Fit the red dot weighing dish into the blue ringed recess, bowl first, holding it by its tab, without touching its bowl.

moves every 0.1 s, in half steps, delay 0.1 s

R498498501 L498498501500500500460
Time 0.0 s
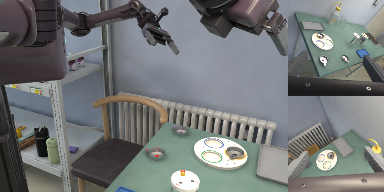C523 R548521361563556554555517418110e434511312 L522554493533535412421460454110e424542562

L492504485502498499460
L482514460505494497460
R496498501 L474526435507488496500
L468534419512482493460
L463540413515478492461
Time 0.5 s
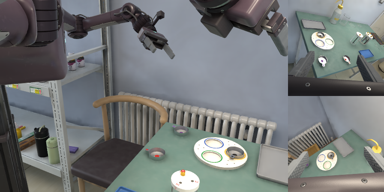C523 R548521361563556554555517418110e434511312 L518559480541540418424466445070e419546562

L463542413517478492500
L465544416518478495500
L466546418518476495500
L466546420520474495500
L466548420519474497500
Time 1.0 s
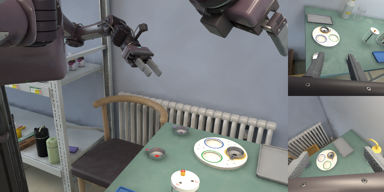C523 R548521361563556554555517418110e434511312 L510571458558549435435479427045e419553558

R496498501 L466550420519476499500
L465552422518478501500
L468550427518480501500
L472548436516482502500
L475550441512484503500
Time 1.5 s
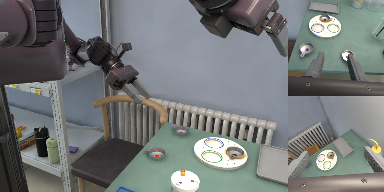C523 R548521361563556554555517418110e434511312 L500586434570559460454494412045e431571539

L478558438512486503500
L482566437510488503500
L489562449506494502500
L496550468
L497528487500500500500
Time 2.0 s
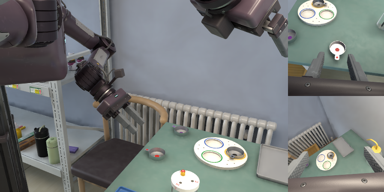C523 R548521361563556554555517418110e434511312 L498602419572563470461500408045e457562525

L497508497
L496500501
hold
L498502499500500500483
L507518498
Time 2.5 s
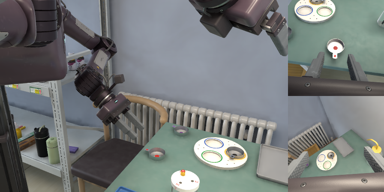C523 R548521361563556554555517418110e434511312 L498603419572563470461500408045e457562524

L516532494
L519536493500502500500
L519534493
L514528495
L509520496
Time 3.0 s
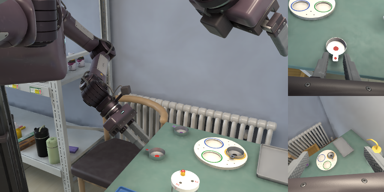C523 R548521361563556554555517418110e434511312 L503612417571563469460500408028e456565522

L505516497
L505512497
hold
hold
hold
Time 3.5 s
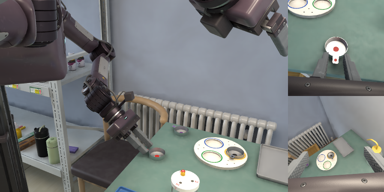C523 R548521361563556554555517418110e434511312 L505615416571563469460500408028e456566521

hold
hold
L495498503
hold
hold
hold
L498498501500500500481
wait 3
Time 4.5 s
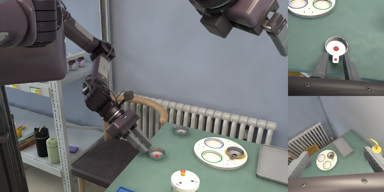C523 R548521361563556554555517418110e434511312 L504615416571563469460500408024e456566521

hold
hold
L499490502500500500497
L503472503500500500497
L521458506498500499497
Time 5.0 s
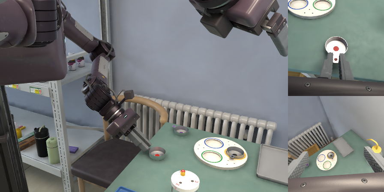C523 R548521361563556554555517418110e434511312 L505612416571563469460500408011e455566522

L549450511e469524506
L572456518e466532497
L585472523
L589484522
L591492523
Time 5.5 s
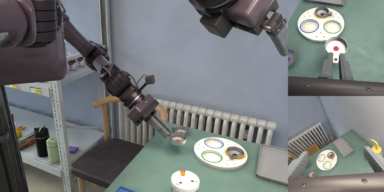C523 R548521361563556554555517418110e434511312 L525603421571563469460500408011e449572521

L584498521
L568502516e513498476
L542500512
L515498506
hold
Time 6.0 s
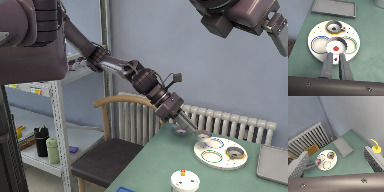C523 R548521361563556554555517418110e434511312 L541604425571563469460500408011e451571517

hold
hold
L519500513
L541504526
L542512528
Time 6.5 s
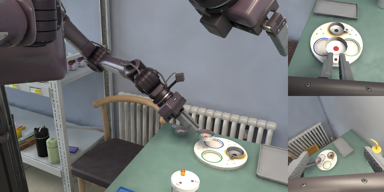C523 R548521361563556554555517418110e434511312 L544604427571563469460500408011e452571517

L535520524
L521524516
L508524508
L501522504
L498518501
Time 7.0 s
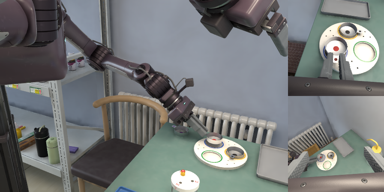C523 R548521361563556554555517418110e434511312 L551611431571563469460500408011e454570517

L498514501
L498510501
L498506501
L498504501
L498502501
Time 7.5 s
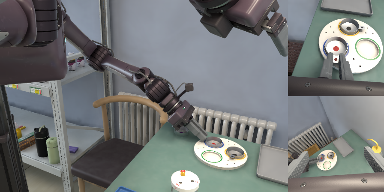C523 R548521361563556554555517418110e434511312 L551614431571563469460500408011e453570516

hold
hold
L498500501502500501519
hold
L498500501500500500500
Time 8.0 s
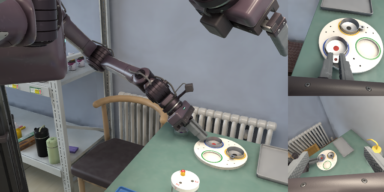C523 R548521361563556554555517418110e434511312 L551614431571563469460500408011e454570516

hold
hold
hold
L496488501
L491474504
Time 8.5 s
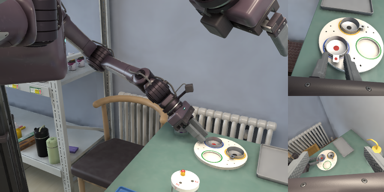C523 R548521361563556554555517418110e434511312 L551614431571563469460500408030e453570516

L483456508500500500540e491504510
L472438513500500500540
L462428517500500500540
L460424518500500500540
L462432517500500500540
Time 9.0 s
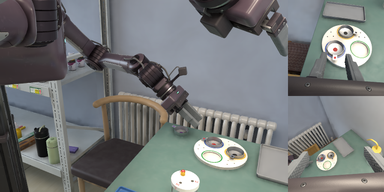C523 R548521361563556554555517418110e434511312 L544597434571563469460500408050e450570522

L467446514500500500540
L476464510500500500540
L490484506500500500531
L498496501
hold
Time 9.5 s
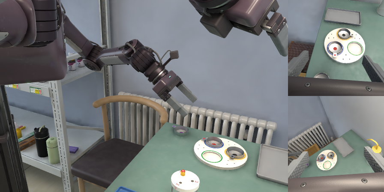C523 R548521361563556554555517418110e434511312 L539589436571563469460500408110e448571523

hold
hold
hold
L496498499
hold
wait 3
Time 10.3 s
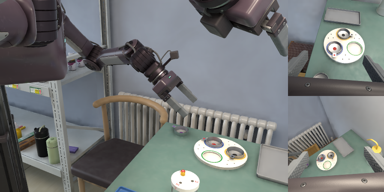C523 R548521361563556554555517418110e434511312 L539589436571563469460500408110e448571523

hold
hold
hold
hold
hold
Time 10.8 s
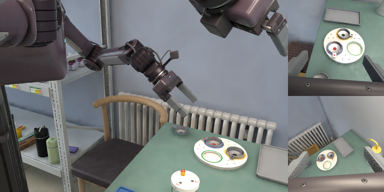C523 R548521361563556554555517418110e434511312 L539589436571563469460500408110e448571523

done
